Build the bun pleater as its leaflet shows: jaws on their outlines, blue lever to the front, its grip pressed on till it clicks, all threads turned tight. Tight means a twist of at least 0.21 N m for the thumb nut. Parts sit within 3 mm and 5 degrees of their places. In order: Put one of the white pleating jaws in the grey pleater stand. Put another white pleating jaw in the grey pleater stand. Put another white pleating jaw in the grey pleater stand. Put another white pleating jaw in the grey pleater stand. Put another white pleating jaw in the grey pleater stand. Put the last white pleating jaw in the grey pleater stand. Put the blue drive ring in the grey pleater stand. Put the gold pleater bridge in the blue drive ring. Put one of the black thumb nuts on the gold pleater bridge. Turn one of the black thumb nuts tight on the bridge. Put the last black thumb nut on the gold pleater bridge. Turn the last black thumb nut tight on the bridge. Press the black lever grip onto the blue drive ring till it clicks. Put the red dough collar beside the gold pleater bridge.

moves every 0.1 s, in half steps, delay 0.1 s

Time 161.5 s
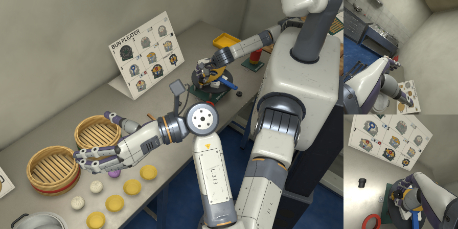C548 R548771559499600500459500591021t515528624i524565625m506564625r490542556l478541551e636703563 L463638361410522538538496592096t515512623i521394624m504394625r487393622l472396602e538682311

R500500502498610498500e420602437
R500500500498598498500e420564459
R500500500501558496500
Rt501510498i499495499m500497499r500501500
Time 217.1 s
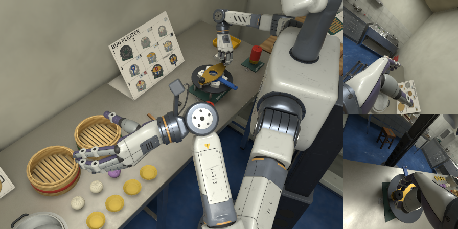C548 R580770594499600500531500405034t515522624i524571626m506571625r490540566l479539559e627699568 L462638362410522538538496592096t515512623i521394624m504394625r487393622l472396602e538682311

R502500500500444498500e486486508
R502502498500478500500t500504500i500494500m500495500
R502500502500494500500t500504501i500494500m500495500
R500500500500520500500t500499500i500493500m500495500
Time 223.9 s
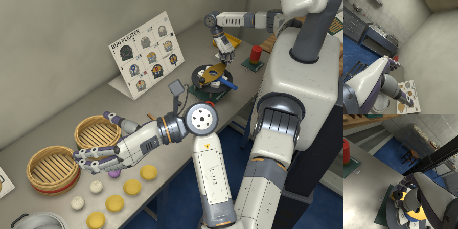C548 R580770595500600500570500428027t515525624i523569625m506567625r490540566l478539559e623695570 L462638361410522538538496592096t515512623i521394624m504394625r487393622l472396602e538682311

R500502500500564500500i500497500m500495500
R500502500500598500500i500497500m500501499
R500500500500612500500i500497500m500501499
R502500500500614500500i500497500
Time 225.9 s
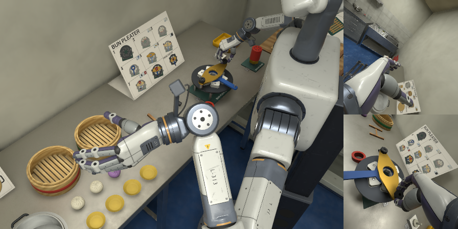C548 R580771595500600500400500501022t515527624i524564626m507565626r490541557l478541551e661679559 L463638361410521538538496592096t515512623i521394624m504394625r487393622l472396602e538683311

R500502502500550500500t499511497e520510481
R502500502500548502500t499510497i499496499e526530470
R502500502500552500500t500513497i499496499e532578445
R502500502500564500500m500491497e530628414
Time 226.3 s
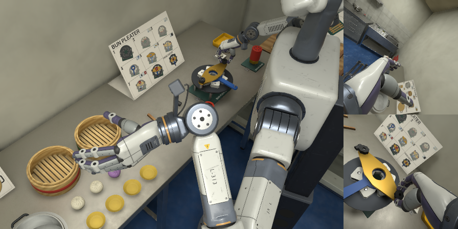C548 R579771595500600500407500538022t515527624i524563625m506564625r490543556l478542551e665680555 L462638362410522538538496592096t515512623i521394624m504394625r487393622l472396602e538683311

R502500502500574500500t500511497m500492497
R502500502502586500500t499508498i500497499m500493497
R504500503500600498500
R504500503500610498500
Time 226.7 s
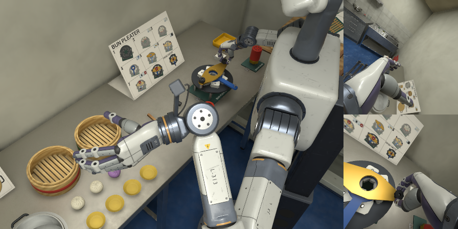C548 R579771595499600500437500578022t515527624i524563625m507564626r490543556l478542551e667706538 L463638362410522538538496592096t515512623i521394624m504394625r487393622l472396602e538682311

R504500503500614498500t499510498m499491497
R502500500502594498500t499512497i499496499
R502498498500552498500t500513497m499490496
R504500499500514498500t500507499i499498500m500495498e489504506
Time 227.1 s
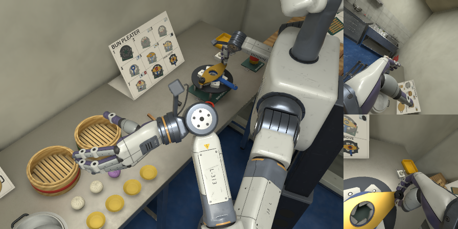C548 R579771595499600500507500600022t514527624i524563625m506564626r490543556l478542551e650729528 L462638362410522538538496592096t515512623i521394624m504394625r487393622l472396602e538682311

R504500501500496498500t501500500i500499500m500499500
R504500499500472498500t501498500i500502500m500502500
R504500499498432498500t500496500i501504500m500504500
R502500500498400500500t499495500i500505500m500505500
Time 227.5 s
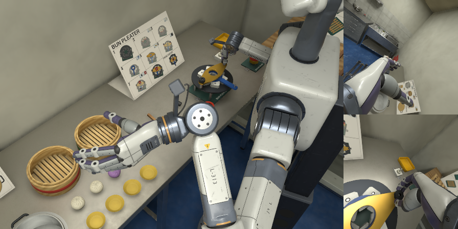C548 R579771595500600500508500600024t515526624i524564625m506565626r490543556l478542551e651728529 L462638362410522538538496592096t515512623i521394624m504394625r487393622l472396602e538683311

R500500500500386500500m500504500e589384548
R500498500502392502500t500499500i500503500m500504500r500500501l500500501
R500498500500406502500i500502500r500500503l500500503
R498498500500416502500i500502500r500499503l500499503
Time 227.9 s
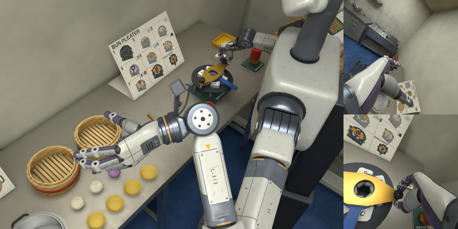C548 R580771595501600500440501580033t514521624i524569625m506570626r490543556l478542551e667708538 L463637362410521538538496592096t515512623i521394624m504394625r487393622l472396602e538683311

R496498499500424502500r500498507l501498506e494382578
R498498502500434502500r500499504l500499503e485428552
R500498502500440502500i500501500m500499499r499500504l500500503e486486520
R500498502500442502500r500500502l500500502e489534496
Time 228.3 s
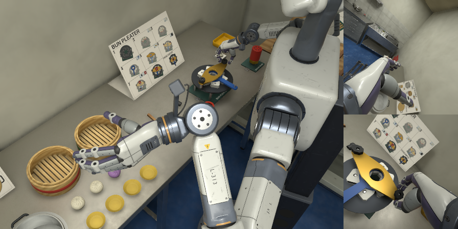C548 R580771595501600500408501539034t515522624i524571625m507572626r490541562l479540557e667687552 L462638362410522538538496592096t515512623i521394624m504394625r487393622l472396602e538683311

R500500500500434500500r500500502e480566486
R498500498500418500500e463560502
R498500498500404500500r500499501
R498500500500396500500r500499501l500499501
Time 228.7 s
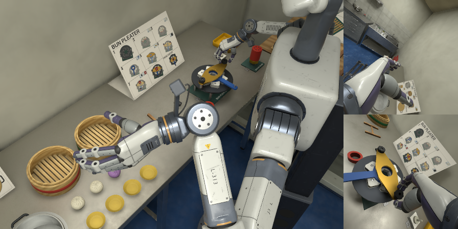C548 R580771595501600500400501492034t515522624i524571625m507571625r490541565l478540558e662697551 L463637361410521538538496592096t515512623i521394624m504394625r487393622l472396602e538682311

R500500502500390500500
R502500502500386500500r500500501
R502498502500386500500l501500500
R504498503500390498500
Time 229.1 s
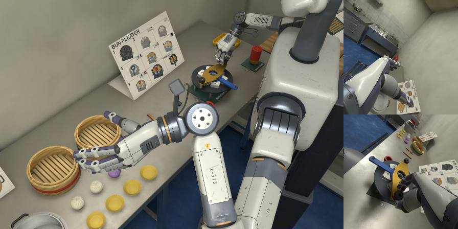C548 R579771594499600500434499425034t515522624i524571625m507571625r490540566l478539559e647697561 L462638362410522538538496592096t515512623i521394624m504394625r487393622l472396602e538682311

R504498503503392496500e416504530
R504500501503392496500
R504500503502388498500
R502502502500386498500e451494512
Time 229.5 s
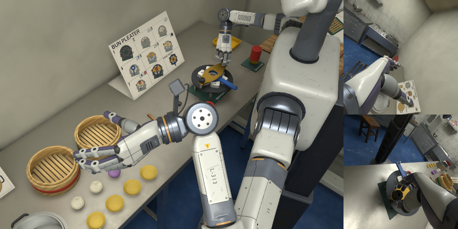C548 R579771594499600500505500400034t515522624i524571625m507571625r490540566l479539559e630698567 L462638362410522538538496592096t515512623i521394624m504394625r487393622l472396602e538682311

R502500502503396496500t500505500i500496500m500496500e465480516
R504500503503432496500
R502500500500468498500t500505500i500495500m500496500
Rt501500500i500495500m500496500
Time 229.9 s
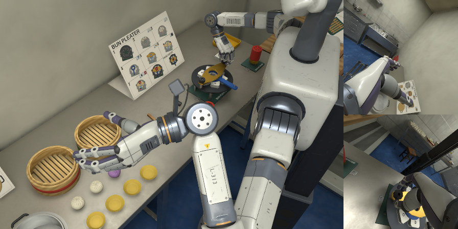C548 R579770595500600500567500426028t515525624i524569625m506568625r490540566l479539559e623696570 L462638362410522538538496592096t515512623i521394624m504394625r487393622l472396602e538682311

Rt500500499i500495500m500496500
R502502500t500500499i500495500m500496500
Ri499500500m500498500
Rt501507499i499498499r500500499
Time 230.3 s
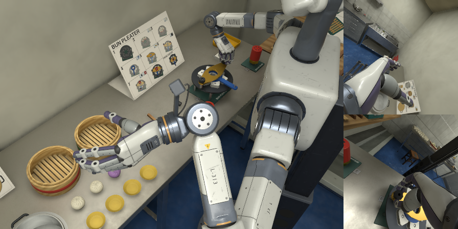C548 R580771595500600500570500428025t515524624i524564626m506564625r490540566l479539559e622696570 L463638362410522538538496592096t515512623i521394624m504394625r487393622l472396602e538683311

R500502500500528500500t501513498i499496499m500497499r500500497l500500498
R500502500500570500500t501516497i499493498m499495498
R500500500500602500500r500500497l501500497
R500500500500614500500t502515496i499493498m499494497r500500497e549478497
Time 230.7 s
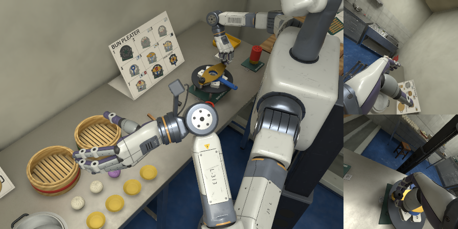C548 R580771595500600500544500410022t514526624i524563625m506564625r490540564l479539558e623696569 L462638362410522538538496592096t515512623i521394624m504394625r487393622l472396602e538683311

R500500498500614502500l501501497
R500500498500612502500r500500497
R500500500500596500500m500494498r500500497l500500498e563442499
R498500500500574500500l500500498
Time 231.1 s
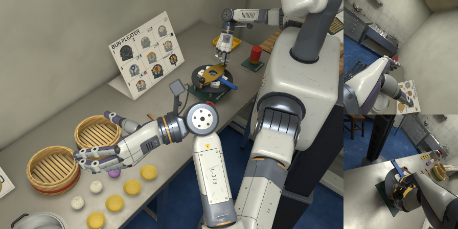C548 R580771595500600500467500406022t514526624i524563625m506564625r491540560l479540554e635691569 L462638362410522538538496592096t515512623i521394624m504394625r487393622l472396602e538683311

R498500500500554502500t504514497r499501497l500500498
R498500500500548502500
R500500500500546500500t503513497i499494498l500501498
R498500500502548500500t503510498i499496499m500496499r500501499e527464495
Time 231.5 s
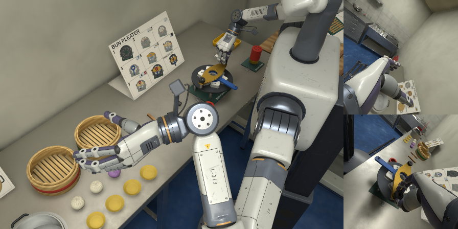C548 R580771595500600500433500426022t514526624i524563625m506564625r490541557l479540552e642680569 L463638362410521538538496592096t515512623i521394624m504394625r487393622l472396602e538683311

R498502498502550500500t503511498i499495499m500495499l500501499e539492485
R500502498500550502500t502511498i499496499m500496499r500501499l500501499e554520469
R502500500500550502500t502513497i499495499r500501499e558532461
R502502500500556500500t503515496i499495498m500495497e559536456
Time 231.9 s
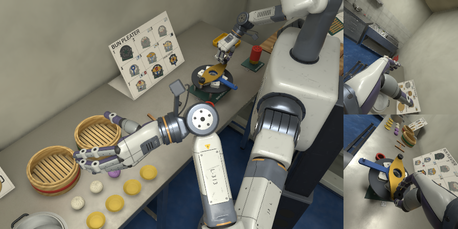C548 R579771595500600500411500454022t514526624i524563625m506563625r490542556l478541551e649677567 L463638362410521538538496592096t515512623i521394624m504394625r487393622l472396602e538683311

R500502500500570500500i499494498r500501499e559520456
R502502500500584500500
R502500500500578500500m500493498e531470485
R500500500500562500500i499493498
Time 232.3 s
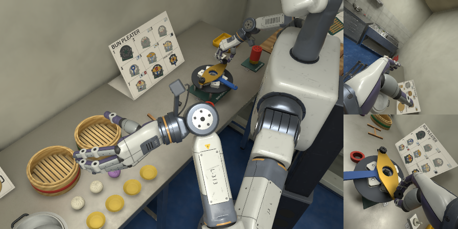C548 R580771595500600500400500503022t515527624i524564625m506565625r490543556l478542550e660680559 L463638361410522538538496592096t515512623i521394624m504394625r487393622l472396602e538683311

R498502500500552500500t502513497i499492498
R500502498500548500500t502512497i499493498e523520476
R500500498500548500500t502509498i499495499m499495498e530560455
R502500500500558500500t503511498m499494498e532616422
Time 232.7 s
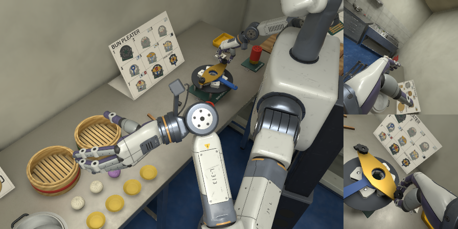C548 R579771595500600500408500539022t514527624i524563625m507564625r490543555l478542550e664679556 L462638362410522538538496592096t515512623i521394624m504394625r487393622l472396602e538683311

R502502500500572500500t503512497i499494498
R500502500500582500500t502511498
R500502500500594498500t502512497
R500502500500606498500t502514497i498492498m500493497
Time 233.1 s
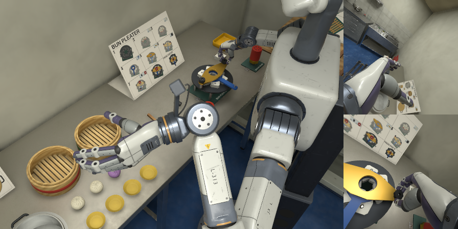C548 R580771595499600500439500579022t515527624i524564625m506564625r490543555l478542550e668703540 L463638361410522538538496592096t515512623i521394624m504394625r487393622l472396602e538683311

R500502500500612498500
R500500500500608498500
R500500500500570498500
Rt501510497i499494498m500495498
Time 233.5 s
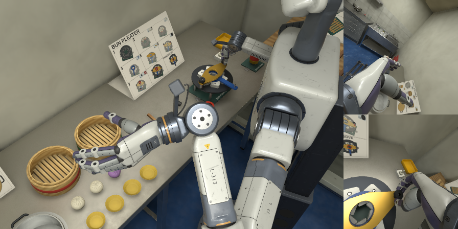C548 R579771595499600500509500600022t515527624i524563625m506564625r490543555l478542550e652727529 L462638362410522538538496592096t515512623i521394624m504394625r487393622l472396602e538682311

R502500500500500498500t501503499i500498499m500498499
R502500500500486498500t501499500i500501500m500501500
R502502500500450500500t501497500i500504500m500503500
R500502500500412500500t500496500i500505500m500505500e585424525
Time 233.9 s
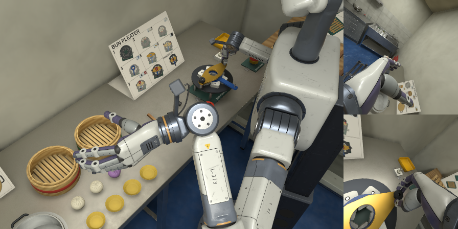C548 R579771595500600500507500600025t515525624i524564625m506565625r490543555l478542550e650729528 L463638362410522538538496592096t515512623i521394624m504394625r487393622l472396602e538683311

R500500500500392500500t500495500i500507500m500506500r500498504l501498502
R500498500500390500500t500498500i500505500r500499503l500498505
R500498500500402502500r500498507l500499504
R500500500500414502500t500501500r500499504l500499506
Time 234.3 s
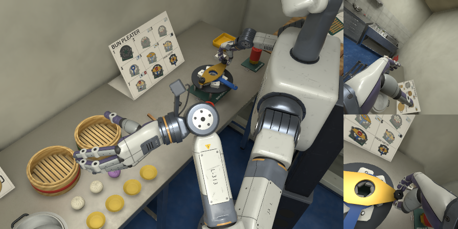C548 R580771595501600500438500579035t515521624i524571625m506571625r490541559l478540554e666711536 L463637362410521538538496592096t515512623i521394624m504394625r487393622l472396602e538683311

R500500500500424500500
R500500500500432500500r500500502l501499504e484406566
R500500502500440500500r500500502e484458536
R502500502500444502500e487516506
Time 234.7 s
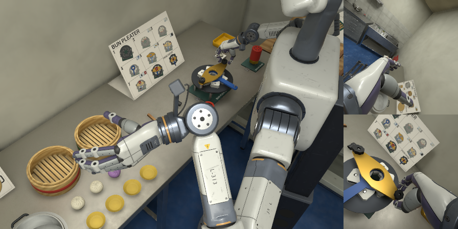C548 R580771595501600500407501538035t515522624i524572625m506571625r490540563l479539559e667687551 L462638362410522538538496592096t515512623i521394624m504394625r487393622l472396602e538683311

R500498502500440500500r500500502e486554487
R500500498498426500500r500500502e471570491
R498500498498412500500
R496500497500398502500
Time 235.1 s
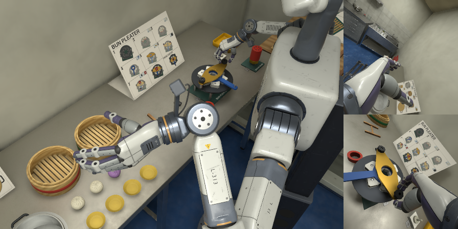C548 R580771595501600500400501492035t515522624i524572625m506571625r490540565l479539559e664695551 L463638361410521538538496592096t515512623i521394624m504394625r487393622l472396602e538683311

R498500500500392500500
R500500500500388500500
R502498502500388498500
R504498503500388498500
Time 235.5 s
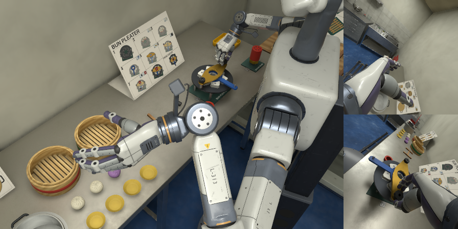C548 R579771594499600500433499425035t515522624i524572625m506571625r490540566l479539559e649697560 L462638362410522538538496592096t515512623i521394624m504394625r487393622l472396602e538683311

R504498503500390498500
R504500501500390498500e421508522
R502502500503388496500
R504500503503388496500
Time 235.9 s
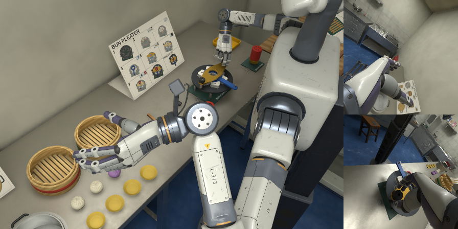C548 R579771594499600500506500400035t515522624i524572625m506571625r490540566l479539559e631698567 L462638362410522538538496592096t515512623i521394624m504394625r487393622l472396602e538682311

R502500500503388496500t500501500i500499500m500499500e459488513
R502500500500412498500t500505500i500495500m500496500
R504500503500450498500e488484510
R504502501500482498500t500505500i500495500m500496500
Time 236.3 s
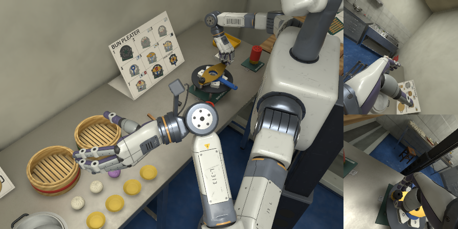C548 R579771594499600499567500426030t515524624i524569625m506569625r490540566l479539559e623697569 L462638362410522538538496592096t515512623i521394624m504394625r487393622l472396602e538682311

Rt499500500i500495500m500496500
R502502500500528500500t500499500i500495500m500496500e502494502
R500502500500572500500i500495500m500496500
R500500500502604500500i500500499m500496500
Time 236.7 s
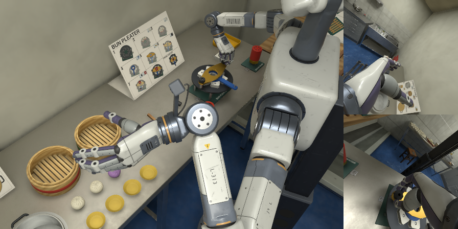C548 R580771595500600500560500420025t515524625i524564626m506565625r490540566l479539559e623695570 L462638362410522538538496592096t515512623i521394624m504394625r487393622l472396602e538683311

R498502500500614500500t500504499i500499499m500499499
R498500502500612500500t500509498i499497499m500498499r500500499l500501499
R498500502500608502500t501514497i499494499m500495498r500500497l500500497
R500498502500596502500t502515496i499492498m500493497l501500497
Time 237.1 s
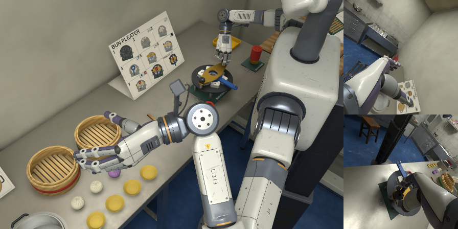C548 R580771594501600500485500401023t515526624i524563625m506565625r490540565l479539559e631693569 L463638362410522538538496592096t515512623i521394624m504394625r487393622l472396602e538683311

R500498502500576502500t502514497r500500497l501500497
R498498502502562500500m500492497r500500497l501501497
R500500500502556500500
R498500500502554502500r500500497l500500498e531456497
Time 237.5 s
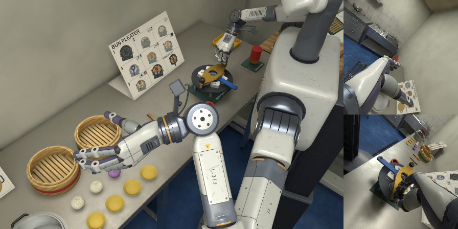C548 R579771595501600500437500422022t515527624i524562625m506564625r491540561l479540555e641683569 L462638362410522538538496592096t515512623i521394624m504394625r487393622l472396602e538683311

R498500500500556502500r500500497l500500498e544488481
R500500500500556500500t502512497m499493497l500500498e554516469
R502500500500556500500t501510498i498495499m499495499r499501498e560530460
R502500500502560500500m500495498l500501499e561534454
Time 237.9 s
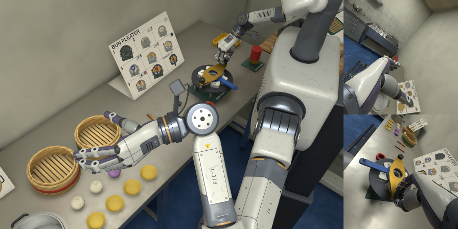C548 R579771595500600500412500453021t515526624i524562625m506564625r491540558l479540553e650679566 L463638362410522538538496592096t515512623i521394624m504394625r487393622l472396602e538683311

R502500502502574500500t502512497i498494498m500494498r499501499l500501499e559522454
R502500502502586500500t502509498i499494498m500495498r500501499
R502500502500578500500t502511498i499493498m500494498r500501499l500501499
R502500500500560500500t501511497i499492497m500493497r500501499e514466499
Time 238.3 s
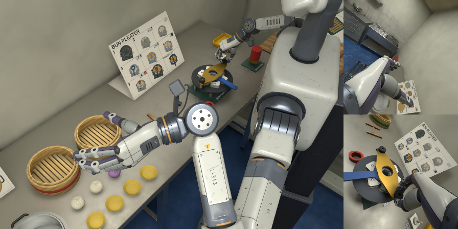C548 R579771595500600500400500505022t516527624i524563625m506565625r490541557l479541552e661682558 L462638361410522538538496592096t515512623i521394624m504394625r487393622l472396602e538683311

R500502500500548500500t501513497i498491498m500491497r500501499e514490492
R500500500500546500500r500502499e520522477
R502500498500550500500m499492497e530560455
R504500501500560500500t501509498i499494498m500495498e532616420
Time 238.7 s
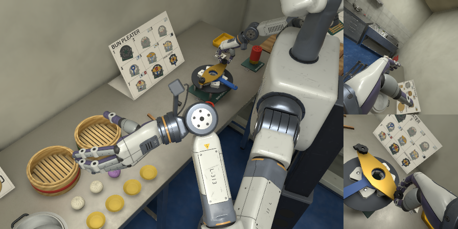C548 R579771595500600500408500539022t515527624i523563626m506564626r490543556l478542551e664680556 L462638362410522538538496592096t515512623i521394624m504394625r487393622l472396602e538683311

R502500500500572500500t501510497i499493497m500494497
R502500500500582500500t500511497i499492497m500493497
R502502500500594498500t501513497i499491497m499492497
R502500500500608498500
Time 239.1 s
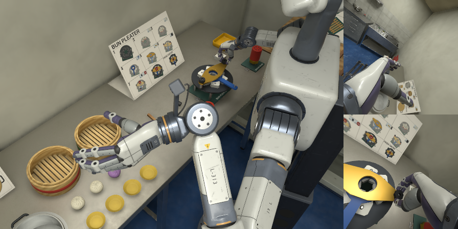C548 R579771595499600500440500580022t516527624i524563625m506564625r490543556l478542551e668704540 L462638362410522538538496592096t515512623i521394624m504394625r487393622l472396602e538683311

R502500500500614498500
R502500500502606500500
R500500498502564498500
R500500498500524498500
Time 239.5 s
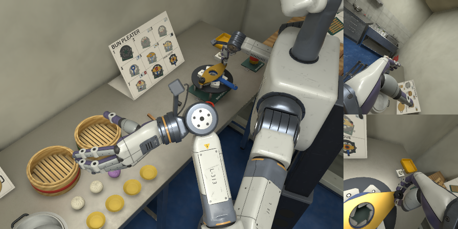C548 R579771595499600500510500599021t515527625i524562625m506564625r490543556l478542551e652728528 L462638362410522538538496592096t515512623i521394624m504394625r487393622l472396602e538682311

hold
hold
Rt501511497i498493498m500494498
R500500498500494500500t500505499i499496499m500497499
